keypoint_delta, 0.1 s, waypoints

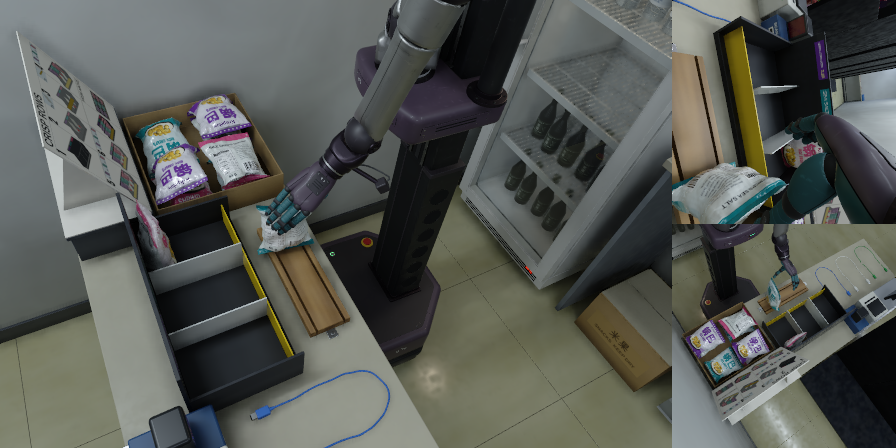R -20 863 735, -40 87 31, -51 7 -86, 96, tips 15 -17 121, 21 107 123, 4 108 125, -13 108 121, -28 106 101. Base. Camera 1896, 6 77 63, 100 -8 0

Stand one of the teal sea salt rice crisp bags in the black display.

R491480534489527460537507438t500505502i500495502m500494500r500495501l500497503 B500500500
